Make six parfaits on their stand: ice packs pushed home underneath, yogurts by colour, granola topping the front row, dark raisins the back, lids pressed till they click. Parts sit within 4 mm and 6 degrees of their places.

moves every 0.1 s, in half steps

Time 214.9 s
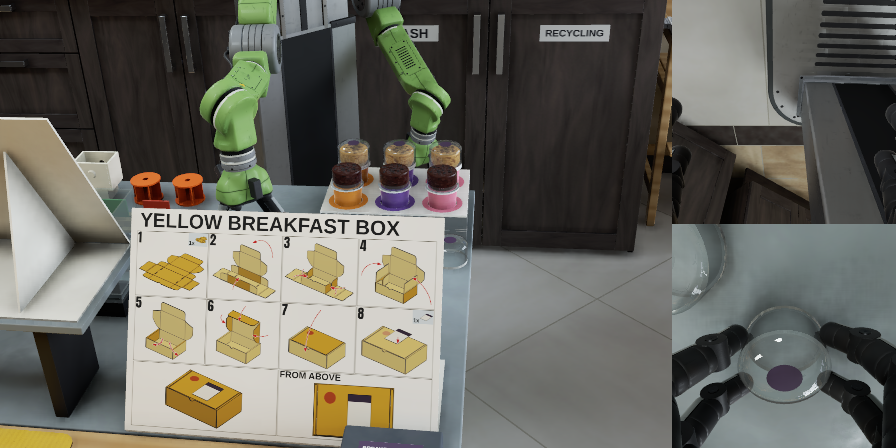C530 R455698583508599488582500557045t518470647i518531647m482531647r482470647e456637668 L537751732486597521416500445126t518574647i518426647m482426647r482574647e520643774

Rt500506498i500488497m500489497r500510497
Rt500513495i500479492m500480493r500520493
Rt500518494i500474490m500474491r500526491
Ri500475492m500476493
Rm500477493r500524492
R502496500500502500500
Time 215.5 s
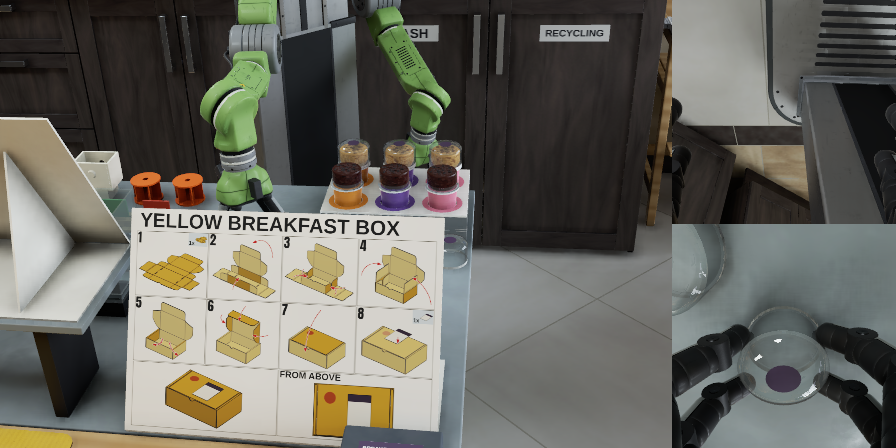C530 R455698584508599488582500557041t519471646i518528646m482528646r482472646e456637668 L537751732486597521416500445126t518574647i518426647m482426647r482574647e520643774

R519480492500506500500
R540462484500510500500
R562444484500516500500
R579434489500522500500
R589432498500522500500
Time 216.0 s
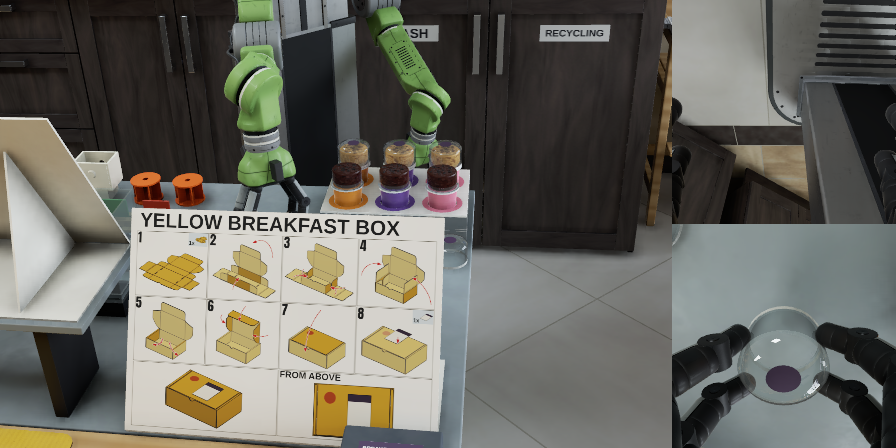C530 R465689581506599487587501549041t519471646i518528646m482528646r482472646e458635665 L537751732486597521416500445126t518574647i518426647m482426647r482574647e520643774

R590434505500522498500
R589436511500524498500
R591440515502524498500
R595444517502524498500
R595448519500524500500e528474483 Le500500502
